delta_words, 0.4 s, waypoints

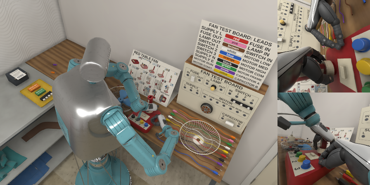R 121 1228 947, -59 66 47, 11 -51 86, 0, tips 15 41 124, 21 50 125, 4 49 124. L 107 1213 1035, -8 82 57, -99 0 -14, 52, tips 15 -11 125, 21 -78 126, 4 -78 126. Base. Camera 1281, 2 71 70, 100 -2 0

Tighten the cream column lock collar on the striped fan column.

R down 3 tipaway 0t500502499i500497499m500500500 L left 1 down 1 cw 14 close 17t501488499i500509499m500506499 B500500500
